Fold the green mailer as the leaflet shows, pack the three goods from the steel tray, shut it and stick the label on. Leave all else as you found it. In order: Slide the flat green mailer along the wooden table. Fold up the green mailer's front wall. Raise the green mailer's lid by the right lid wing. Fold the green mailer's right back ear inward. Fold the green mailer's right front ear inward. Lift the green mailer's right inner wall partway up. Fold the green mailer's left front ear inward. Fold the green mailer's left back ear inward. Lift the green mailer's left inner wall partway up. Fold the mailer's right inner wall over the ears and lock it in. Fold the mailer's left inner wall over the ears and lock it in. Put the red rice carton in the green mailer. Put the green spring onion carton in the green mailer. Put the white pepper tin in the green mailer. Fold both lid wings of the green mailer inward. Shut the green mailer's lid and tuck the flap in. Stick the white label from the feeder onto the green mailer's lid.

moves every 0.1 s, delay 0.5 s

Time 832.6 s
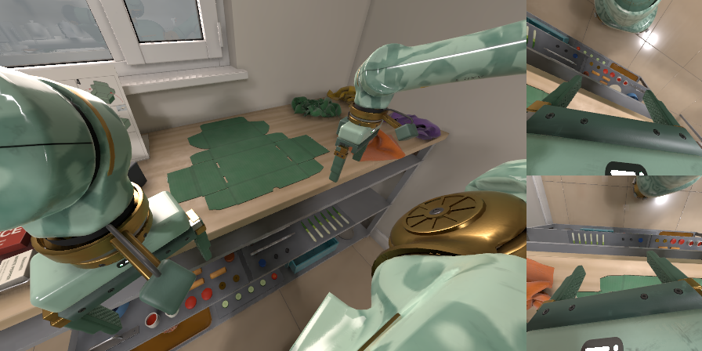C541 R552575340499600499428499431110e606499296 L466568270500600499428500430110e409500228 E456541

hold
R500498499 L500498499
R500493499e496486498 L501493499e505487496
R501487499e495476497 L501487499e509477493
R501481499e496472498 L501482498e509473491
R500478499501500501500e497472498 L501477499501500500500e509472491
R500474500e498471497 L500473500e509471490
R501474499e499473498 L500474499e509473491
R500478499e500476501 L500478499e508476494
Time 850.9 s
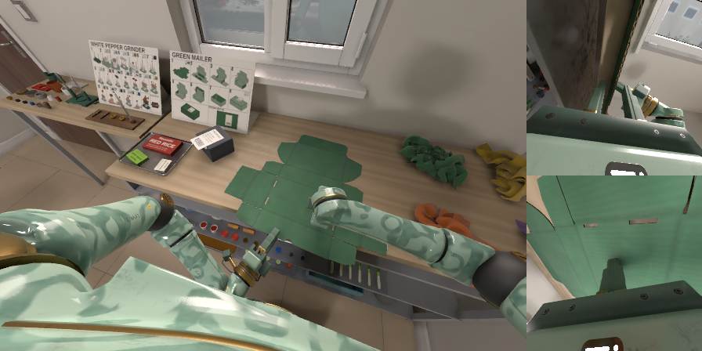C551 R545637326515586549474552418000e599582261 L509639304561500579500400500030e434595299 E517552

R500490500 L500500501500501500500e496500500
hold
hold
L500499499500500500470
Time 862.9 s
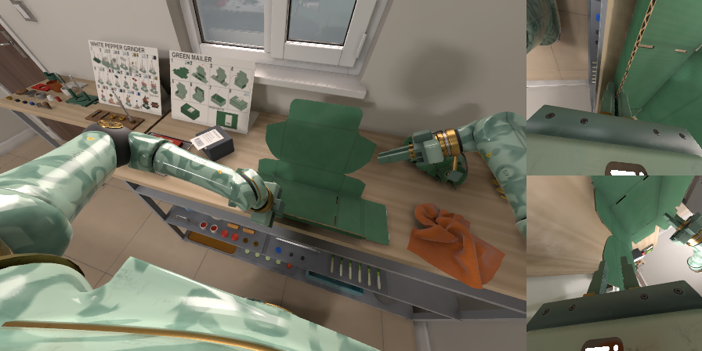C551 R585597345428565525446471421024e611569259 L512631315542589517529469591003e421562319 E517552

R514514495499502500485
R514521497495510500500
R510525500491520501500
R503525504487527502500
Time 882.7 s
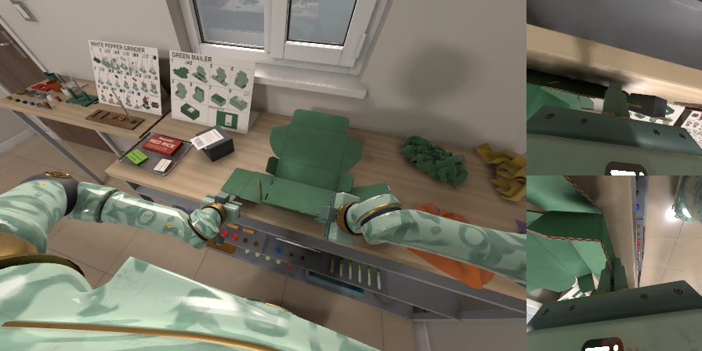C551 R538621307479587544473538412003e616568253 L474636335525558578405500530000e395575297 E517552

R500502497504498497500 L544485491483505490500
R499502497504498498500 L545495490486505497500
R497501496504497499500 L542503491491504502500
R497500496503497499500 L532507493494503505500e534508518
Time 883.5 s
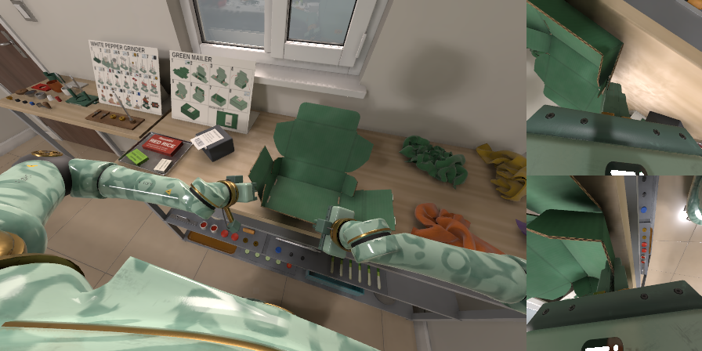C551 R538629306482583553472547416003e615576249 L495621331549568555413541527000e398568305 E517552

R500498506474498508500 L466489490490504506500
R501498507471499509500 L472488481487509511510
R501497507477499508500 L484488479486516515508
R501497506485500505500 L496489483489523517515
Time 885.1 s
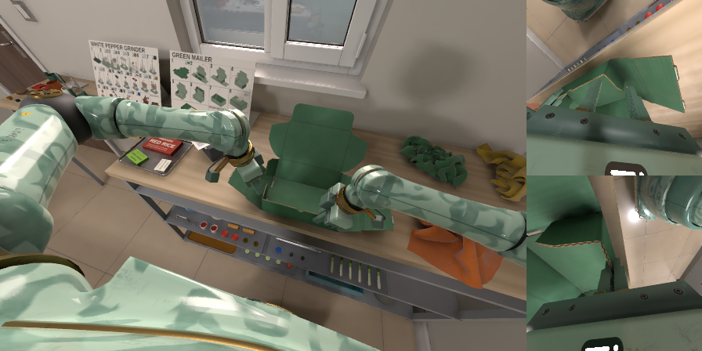C551 R538628309468594511471501404003e613565259 L495611329520598501466506594044e414546321 E517552

L512505547502512503500
L510507547
L508506537501500500500
L505504524
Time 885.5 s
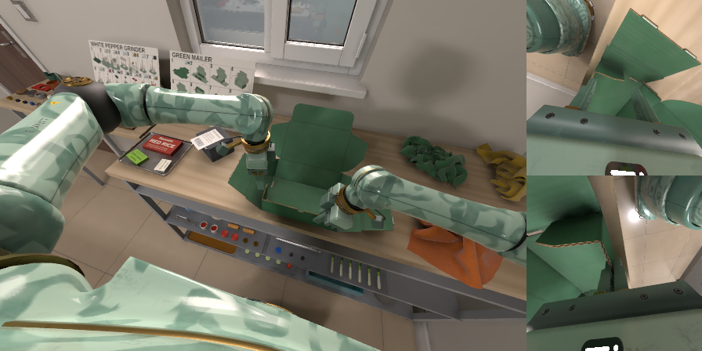C551 R538628309468594511471501404003e613565259 L498609334507600498508501600062e424544324 E517552

L502502511
hold
hold
hold
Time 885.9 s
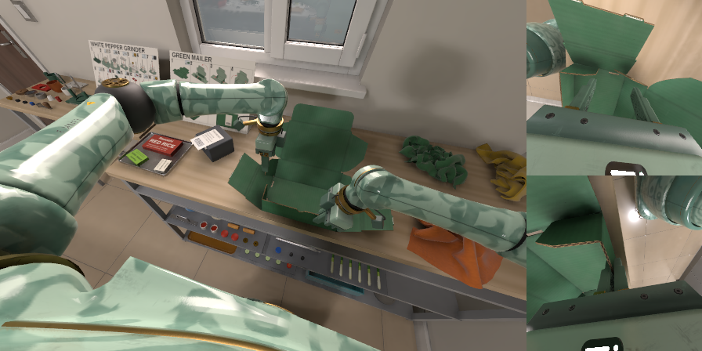C551 R538628309468594511471501404003e613565259 L503611353500600499530501595062e438546326 E517552

hold
hold
hold
hold
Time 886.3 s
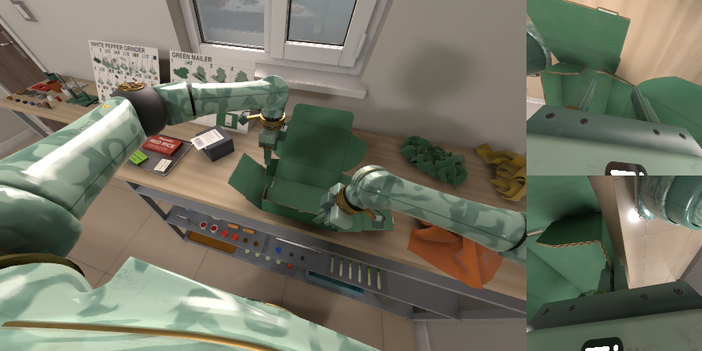C551 R538628309468594511471501404003e613565259 L505612359500600499530501595062e442547325 E517552

L501507500
L502514500
L502517499
L501515499
L500510499
L500503500
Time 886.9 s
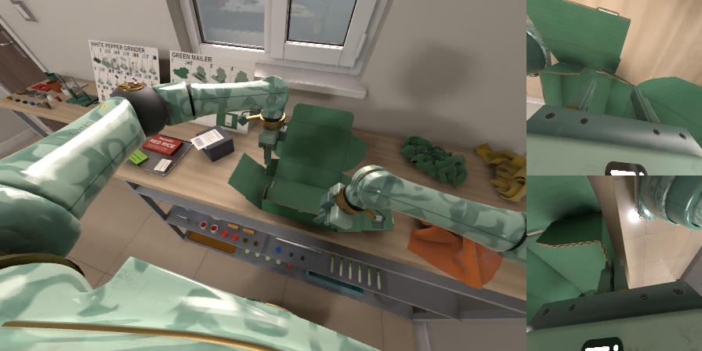C551 R538628309468594511471501404003e613565259 L505612359500600500530500595062e442547325 E517552

hold
hold
hold
hold
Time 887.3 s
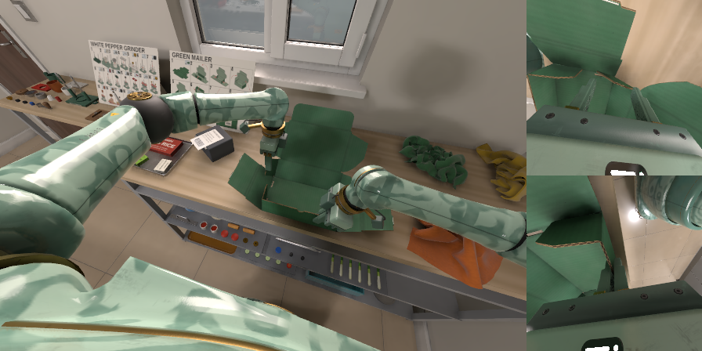C551 R538628309468594511471501404003e613565259 L505620359500600500530500595062e443551325 E517552

L499501496
L498503490
L497505484
L496504482
L496507479
L496508478
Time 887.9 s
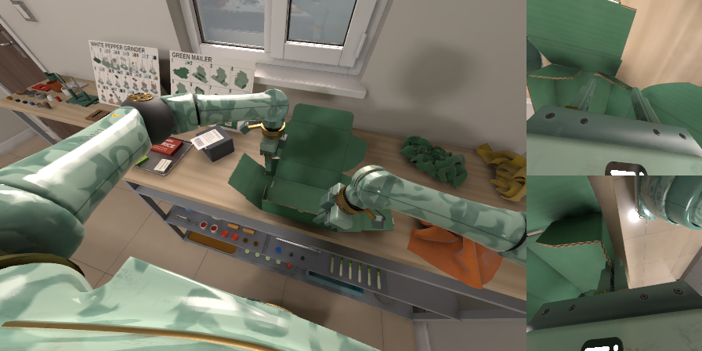C551 R538628309468594511471501404003e613565259 L505620359500600500530500595062e443552325 E517552

R500501500 L496509478
L497510479
R500500500 L498509481
L498508483
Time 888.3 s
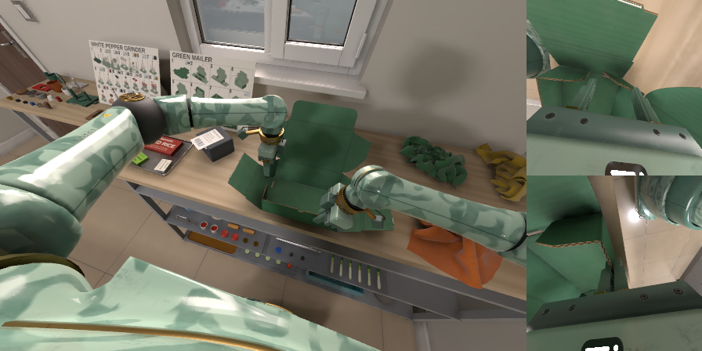C551 R539628310468594511471501404003e613565259 L504620353500600502530498596062e440552325 E517552

L498506487
hold
hold
hold
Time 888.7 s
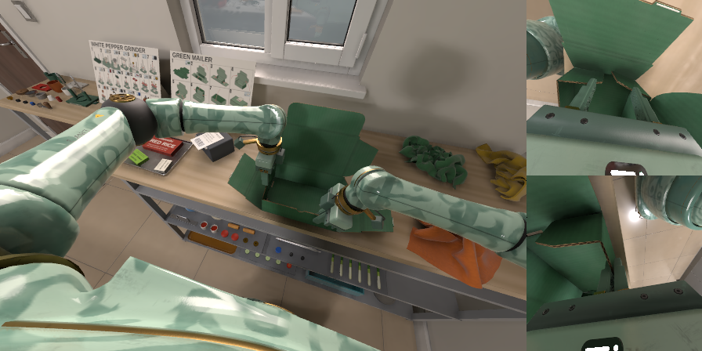C551 R538628309468594511471501404003e613565259 L503622344500600502529498596062e434552325 E517552

R499499501500501500519
hold
hold
hold
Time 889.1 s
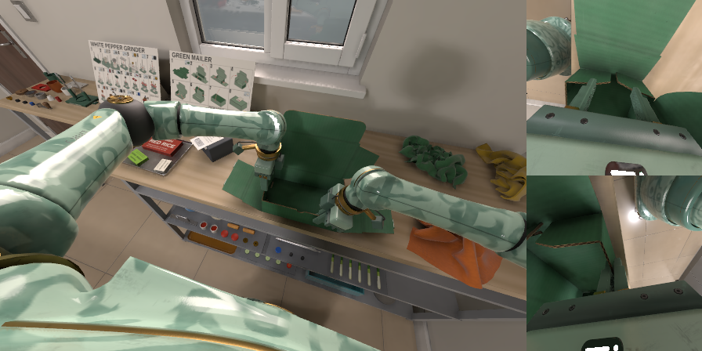C551 R538628309468594510471501404003e613565259 L502622341500600501530499596062e433552324 E517552

hold
hold
R500500500
hold
R501498499
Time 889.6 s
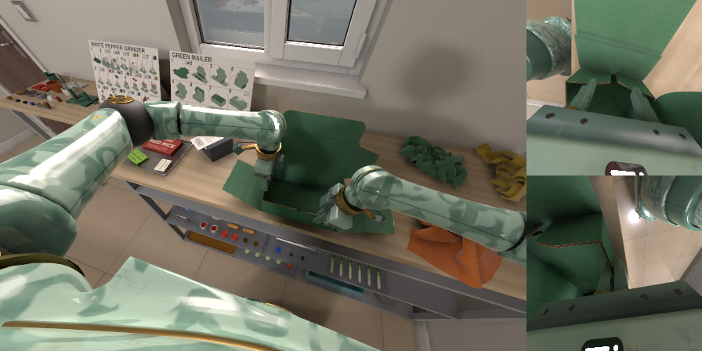C551 R538628309468594511471501404003e613565259 L502623341500600501530499596062e433552324 E517552

R503490498
R506481497500501501497
R510474495499508502500
R513473493498517504500
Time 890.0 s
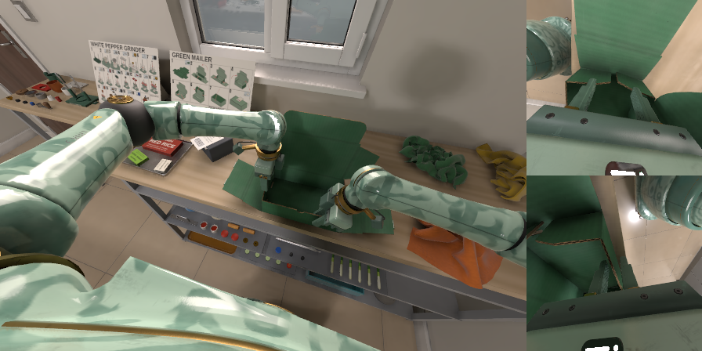C551 R538628309468594511471501404022e613565259 L502622341500600501530499595063e433552324 E517552

R513482491497525506500
R511493491497530507494
R510498491498533508500
R510499490498534508497
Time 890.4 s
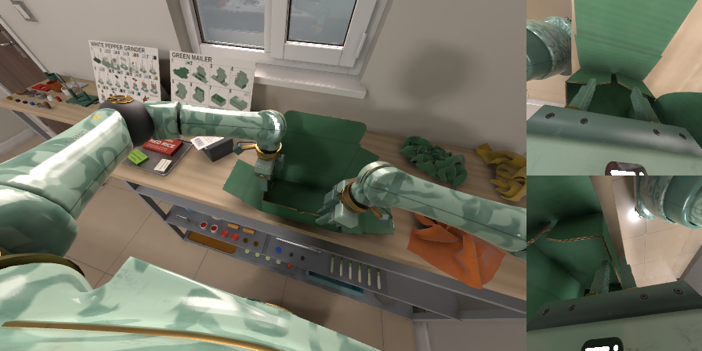C551 R540623308467594511468501405019e615563258 L502622341501600501530499595063e433552324 E517552

R510499490497533508500
R511499490497533508500
R511499490498534508500
R511499490498534508491
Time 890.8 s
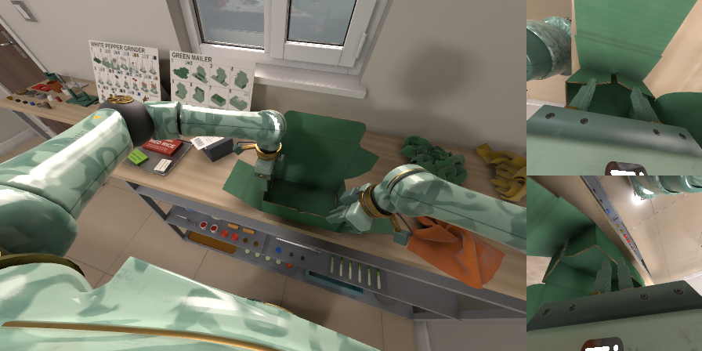C551 R546616305465591522434493425013e622559250 L502622341500600501530499595063e433552324 E517552

R512499490497534508500
R515501489499533508500
R525511488507530505500
R537521487515526502500
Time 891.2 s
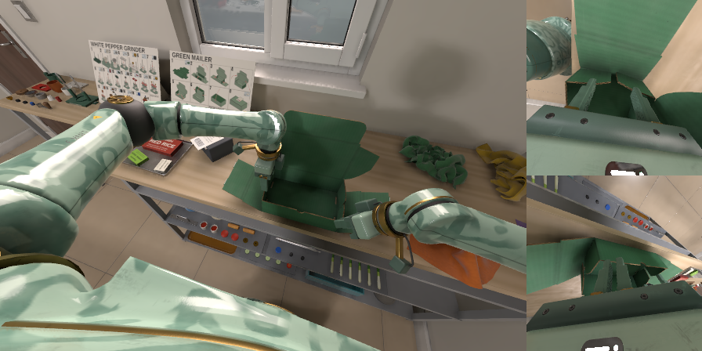C551 R550616301469588536408481466009e627560240 L502622341500600501530499595063e433552324 E517552

R542526487521519499500
R543527488524512496500e499506445
R540525493522508494500e496507457
R535521500518506495500
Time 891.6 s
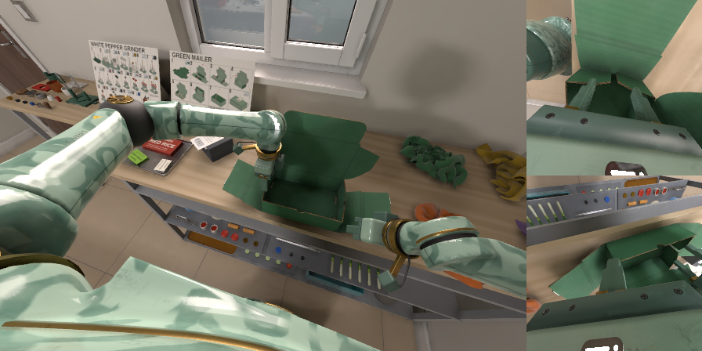C551 R557616296479585549406469514000e629563231 L502622341500600501530499595063e433552324 E517552

R525514513511503497500
R516506524505501499500
R503493525503501504500
R490479520504500512500
